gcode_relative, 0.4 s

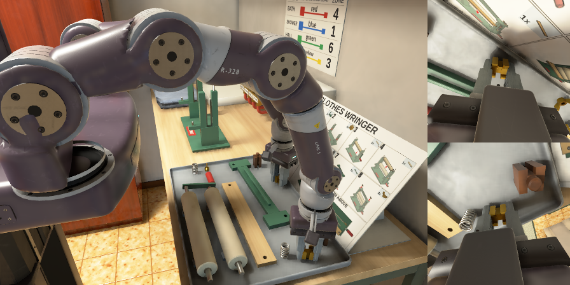R 505 -132 24, 0 -1 -100, 93 -37 0, 25. L 560 157 28, 1 0 -100, 44 -90 0, 25. Base. Camera 198 -565 592, 18 86 -47, 98 -22 -3

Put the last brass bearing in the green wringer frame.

T1 G91 G1 X-0.3 Y0.8 Z44.9 A0.0 B0.0 C0.0 S21.3
T2 G91 G1 X-0.3 Y0.9 Z44.7 A0.0 B0.0 C0.0 S20.9
